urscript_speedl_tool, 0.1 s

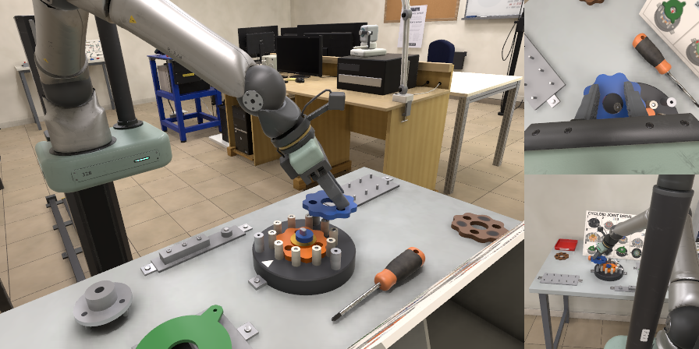R 115 286 541, 55 83 -1, -1 -1 -100, 35. Base. Camera 389, -2 40 92, 100 6 0

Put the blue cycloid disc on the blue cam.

speedl(in_tool([-0.110, 0.034, -0.071, 0.83, 0.01, -1.27]), a=5)
rq_move(254)
set_base([0.000, 0.000, 0.00])
